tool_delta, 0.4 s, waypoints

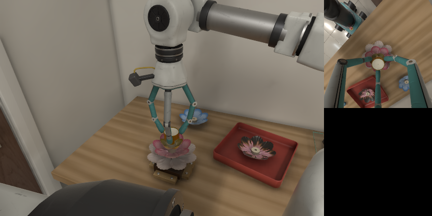R 8 365 469, 0 100 0, 14 0 99, 44, tips 0 -28 199, 25 14 199, -24 14 199. Camera 487, -2 52 85, 100 4 0

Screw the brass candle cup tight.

R500500500500500500476t500520495i475486492m525486491
